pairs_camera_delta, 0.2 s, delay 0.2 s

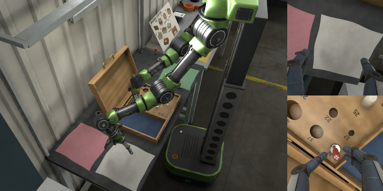R -54 29 1752, 4 72 70, 40 63 -67, 40, tips 0 -29 145, 12 28 147, -12 28 146. L -141 302 1440, 0 69 73, 96 20 -20, 126, tips 0 75 145, 12 -74 147, -12 -74 147. Base. Camera 1357, 0 -69 -73

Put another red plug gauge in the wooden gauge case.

R: position x=+0 y=-21 z=-22 grip=+1 thumb thumb_x=+0 thumb_y=+0 thumb_z=+0 index index_x=+0 index_y=+1 index_z=+0 middle middle_x=+0 middle_y=+0 middle_z=+0 | L: position x=+0 y=+0 z=+0 | base forward=+0 left=+0 turn_left=+0.0
